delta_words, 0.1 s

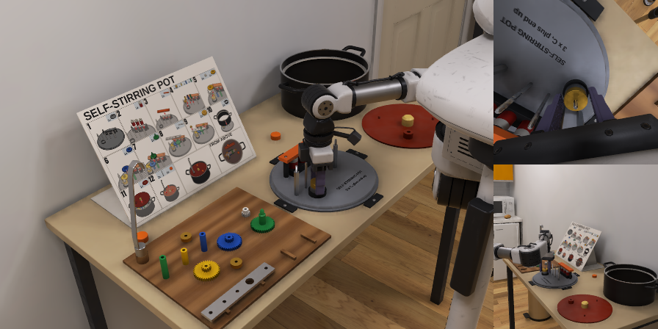R 129 794 1123, 0 100 0, 10 0 -99, 44. Base. Camera 835, -3 54 84, 100 6 0

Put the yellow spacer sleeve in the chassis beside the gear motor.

R up 12 open 6 B500500500
